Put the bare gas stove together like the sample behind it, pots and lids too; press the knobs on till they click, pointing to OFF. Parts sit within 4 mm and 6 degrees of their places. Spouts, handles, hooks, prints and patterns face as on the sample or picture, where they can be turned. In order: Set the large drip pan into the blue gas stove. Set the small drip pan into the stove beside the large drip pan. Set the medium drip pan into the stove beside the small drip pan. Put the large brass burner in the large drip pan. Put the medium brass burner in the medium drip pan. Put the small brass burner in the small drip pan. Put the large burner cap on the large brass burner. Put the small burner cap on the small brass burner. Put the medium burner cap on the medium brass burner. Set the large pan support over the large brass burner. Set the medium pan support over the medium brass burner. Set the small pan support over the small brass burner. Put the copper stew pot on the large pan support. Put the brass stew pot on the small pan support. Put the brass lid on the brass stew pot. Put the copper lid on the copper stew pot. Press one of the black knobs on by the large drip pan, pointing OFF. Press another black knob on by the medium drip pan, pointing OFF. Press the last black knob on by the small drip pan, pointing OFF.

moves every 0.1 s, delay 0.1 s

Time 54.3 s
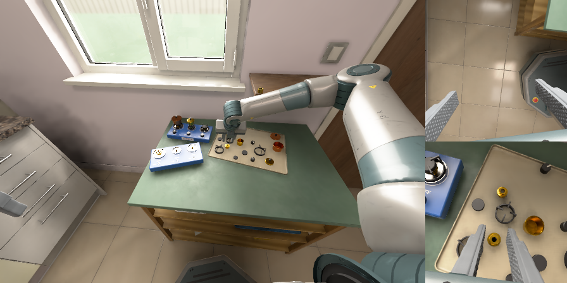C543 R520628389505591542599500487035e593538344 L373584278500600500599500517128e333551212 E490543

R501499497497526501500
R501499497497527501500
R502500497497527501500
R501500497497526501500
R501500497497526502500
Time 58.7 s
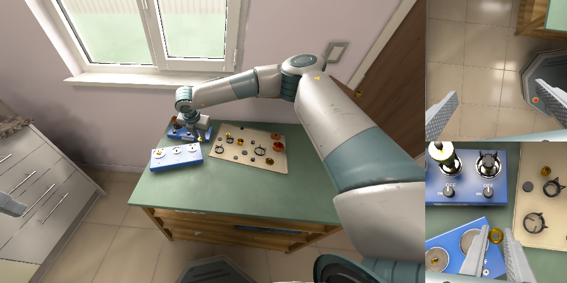C543 R480620380509594532597499474024e555535349 L373584278500600500599500517128e333551212 E490543

R481511495e486510501
R492506497e493508501
R497501498500498500500e496503500
hold
hold
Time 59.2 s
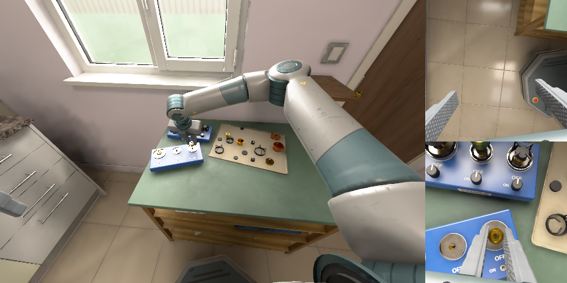C543 R473624378505594534599500484024e551537349 L373584278500600500599500517128e333551212 E490543

hold
R501502500
R501505499
R501510499
R501512499
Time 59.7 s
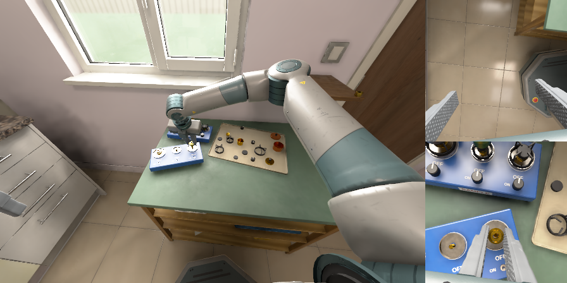C543 R473624378506594533599500484024e551538350 L373583278500600500599500517128e333551212 E490543

R502512499
R501510499
R501506499
hold
hold
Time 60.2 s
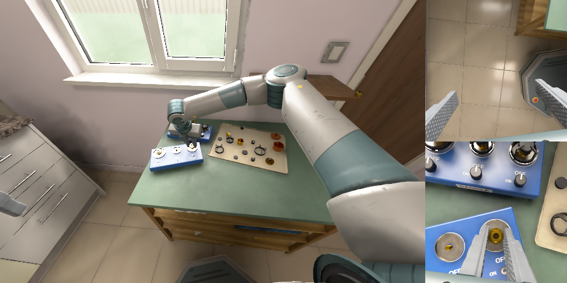C543 R473629378506594533599500484024e551540350 L373583278500600500599500517128e333551212 E490543

hold
R501500499500500501520
hold
hold
R502499500500500500500
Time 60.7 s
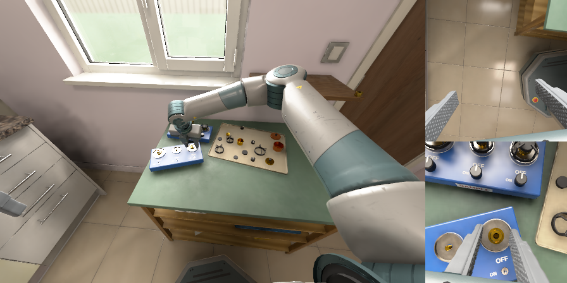C543 R473629378505594533599500484044e551540350 L373583278500600500599500517128e333551212 E490543

R501497500
R501488500
R501476499
R501458499
R502444499
R504434502501499500500
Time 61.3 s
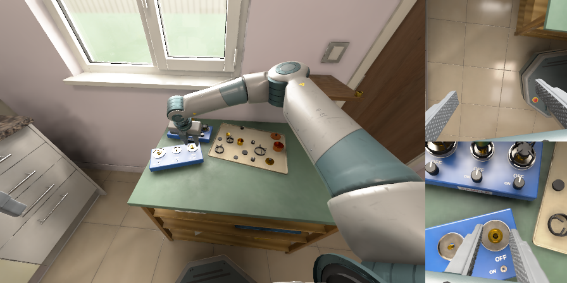C543 R473621378505594533599500484044e552535349 L373583278500600500599500517128e333551212 E490543

R511432505502498500500e512459492
R525445515505495499500
R540463526508492499500
R551486534510489499500
R557503539512487499500
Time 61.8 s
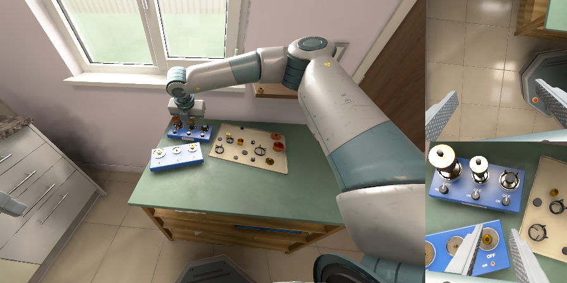C543 R481601384504592539599500490044e564523347 L373583278500600500599500517128e334551212 E490543

R559513540512487500500
R559518540513487500500e563517493
R558519539513487500500e564519490
R558520539513487501500e563521487
R556524538512487501500
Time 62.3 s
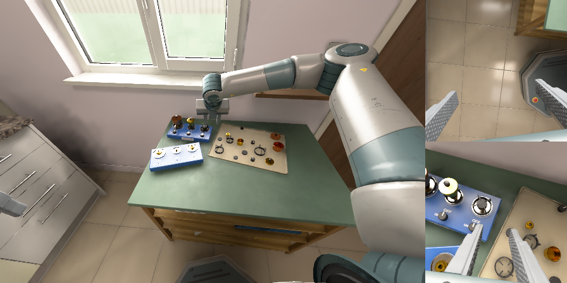C543 R502606400496584554600500508044e588530344 L373584278500600500599500517128e333551212 E490543

R553529536511488502500
R544541529510490501500
R534549521508492501500e530538492
R521550512
R511542506
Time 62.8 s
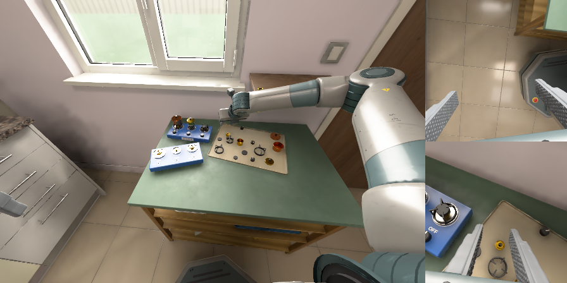C543 R519621412486577563598500522044e604543340 L373584278500600500599500517128e333552212 E490543

R505528502
R502515499
hold
hold
hold
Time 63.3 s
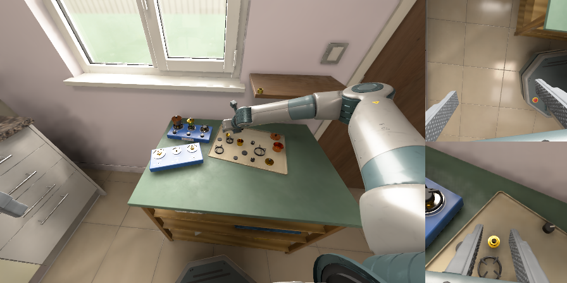C543 R521630413485576564597500523044e605548340 L373584278500600500599500517128e333552212 E490543

hold
R500507500500500500487
R500514500
R500519500
R500519499e497511501
R501514499e496508502
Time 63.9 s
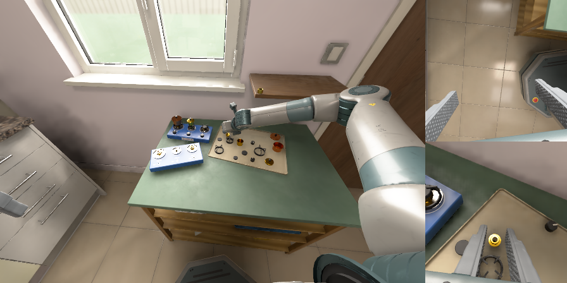C543 R521634413485576564597500523031e604551340 L373584278500600500599500517128e333552212 E490543

Re497505502
hold
hold
hold
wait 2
R501499499500500501469
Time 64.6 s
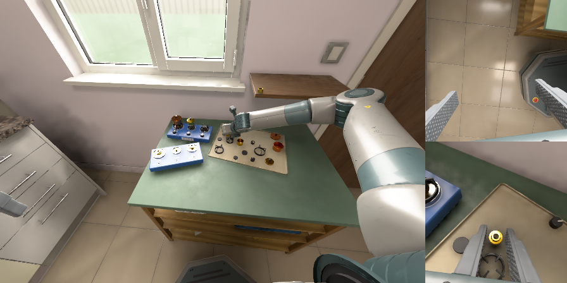C543 R521637413485576564597500523031e604552341 L373584278500600500599500517128e333551212 E490543

hold
hold
hold
R500494499
R500484499
R498470496e501480499
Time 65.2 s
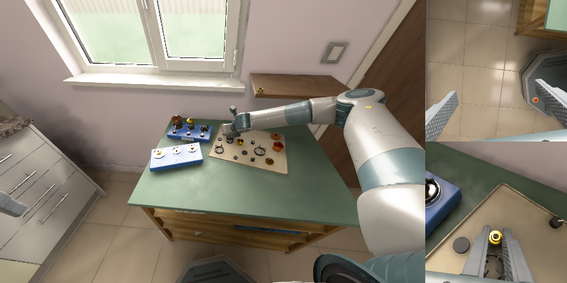C543 R521636413485576564597500523021e604552340 L373584278500600500599500517128e333551212 E490543

R495455491e502472498
R488452480500499500500e498470499
R478459466500498499500e494475501
R470473453500497499500e488483504
R464487445500497500500e483491507
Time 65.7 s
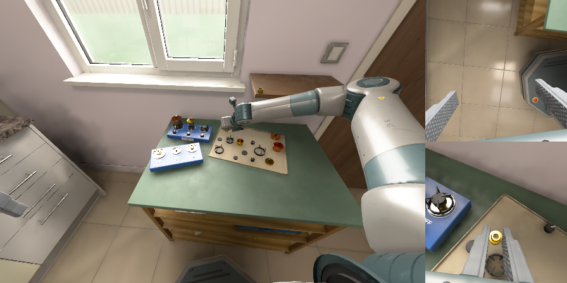C543 R516622407484576563597500524021e604542340 L373584278500600500599500517128e333552212 E490543

R462495442500497500500
R460500442500497500500
R456499445500497500500
R450497451500497500500e454501517
R444492460500496500500e444496516
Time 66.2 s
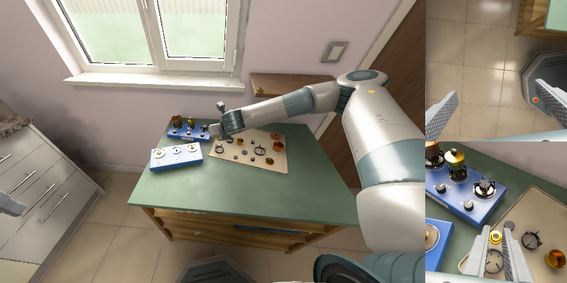C543 R501619385482575563596500528021e592542345 L373583278500600500599500517128e333551212 E490543

R438488471e440492516
R435484481500497500500e438492513
R433481489500497500500e438490510
R432481493500497501500e436489506
R432483495500496501500
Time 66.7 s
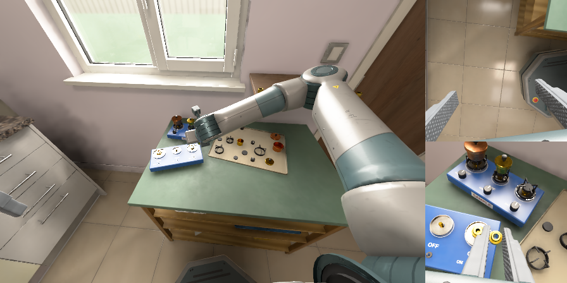C543 R477615376480576562595499532021e568539350 L373584278500600500599500517128e333551212 E490543

R435493495
R443511496500497501500
R458526497
R475533498e473526501
R489528498e484518500
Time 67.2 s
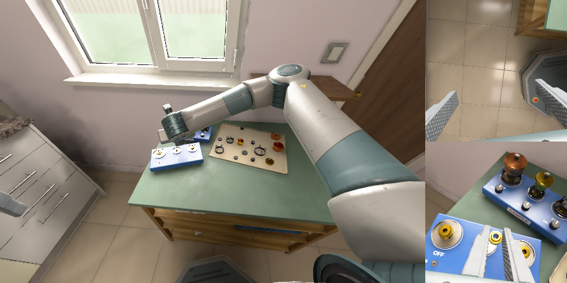C543 R454617375477576561594500535021e549543350 L373584278500600500599500517128e334551212 E490543

Re492512500
hold
R501501499
hold
hold
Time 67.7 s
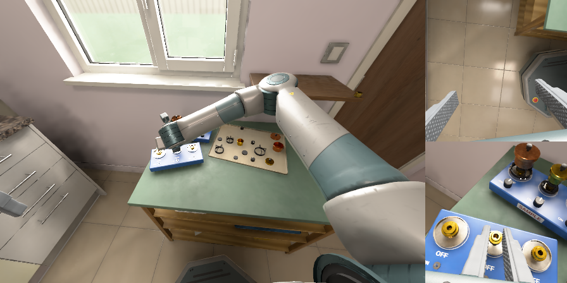C543 R452623374476576561593500536021e548546350 L373584278500600500599500517128e333551212 E490543

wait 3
R502499500
hold
hold
R502501499
R502505499
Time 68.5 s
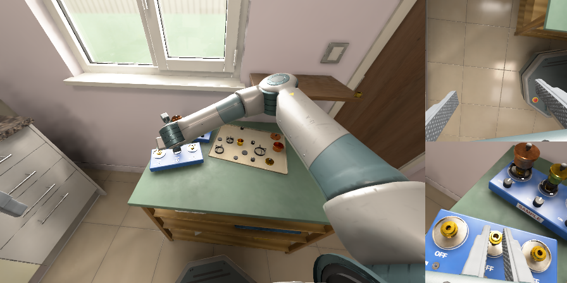C543 R453623375476576561593500536021e548546350 L373584278500600500599500517128e333551212 E490543

R502509499
R502512499
R501512499
R501511499
R501507499
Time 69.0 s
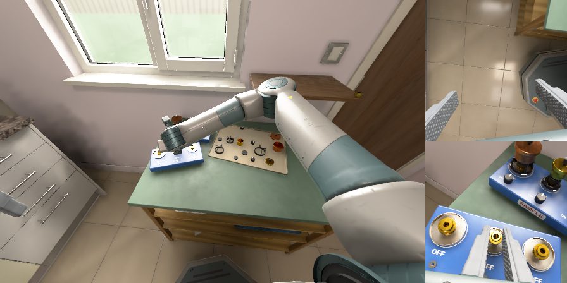C543 R453627375476576561593501536021e548549350 L373584278500600500599500517128e333551212 E490543

hold
hold
hold
R501499499500500500519
hold
hold
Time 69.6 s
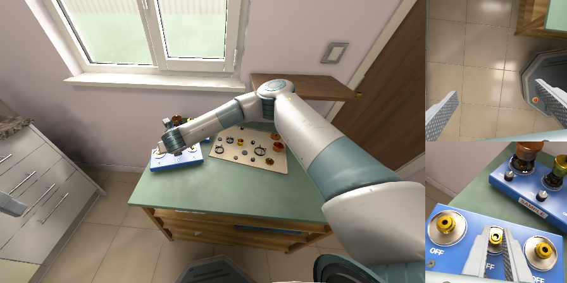C543 R453628374476576561593500536040e548550350 L373584278500600500599500517128e333551212 E490543

hold
R501497499
R501488499
R503477499e501481499
R512462500500500499500e511470499
R524455501499500499500e525465499
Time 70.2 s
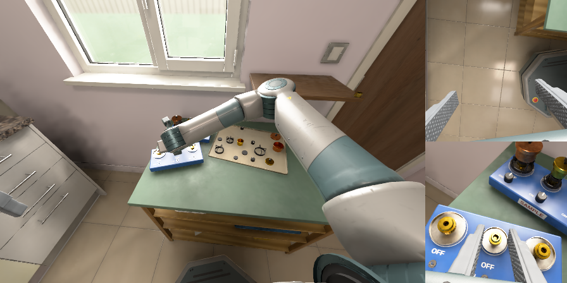C543 R453624374476576561593500536040e549545350 L373583278500600500599500517128e333551212 E490543

R542462501497500499500e543472499
R557478502495500499500e557481498
R568495503495500498500e565490496
R573505504494500498500e568496493
R574511503494500498500e569500490
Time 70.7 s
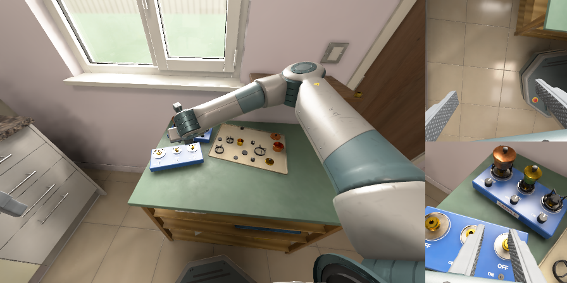C543 R471614376478578558593500536040e569537349 L373583278500600500599500517128e333551212 E490543

R575512502494500498500
R575513502495500498500
R575513502495500498500e569504479
R575513503494500497500e566504476
R575513503494500497500e566501472
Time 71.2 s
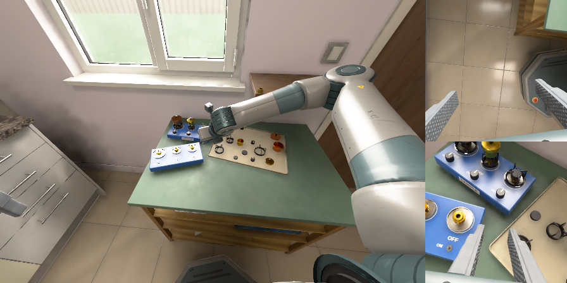C543 R499619377480583552593500536040e597539343 L373583278500600500599500517128e333551212 E490543

R575513503494500497500e564503469
R574513503495500498500e561503466
R574514503495501498500e559505464
R570515502495500498500e551506465
R559516502495501498500e540507471
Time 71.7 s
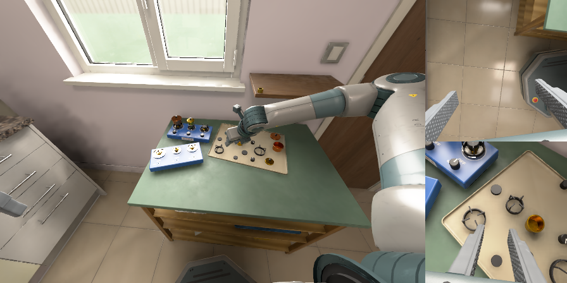C543 R530626379483588545593500536040e621541330 L373584278500600500599500517128e333552212 E490543

R543517501e528508479
R526513500
hold
hold
hold
